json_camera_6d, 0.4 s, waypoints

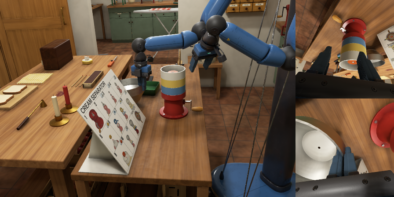R -26 -56 1411, 7 91 42, 91 12 -41, 6. L 224 -138 1177, -14 60 79, -93 20 -31, 60. Base. Camera 664, -6 -90 -42
{"right": {"position": [-0.026, -0.056, 1.411], "rotation": [0.417, -0.406, 0.813, 0.906, 0.116, -0.406], "gripper": 0.006}, "left": {"position": [0.224, -0.138, 1.177], "rotation": [0.347, 0.776, -0.527, -0.928, 0.200, -0.315], "gripper": 0.060}, "base": [0.000, 0.000, 0.000]}

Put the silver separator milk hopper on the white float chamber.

{"right": {"position": [-0.083, -0.188, 1.344], "rotation": [0.684, -0.339, 0.646, 0.728, 0.267, -0.631], "gripper": 0.000}, "left": {"position": [0.225, -0.138, 1.177], "rotation": [0.346, 0.776, -0.527, -0.928, 0.200, -0.315], "gripper": 0.060}, "base": [0.000, 0.000, 0.000]}
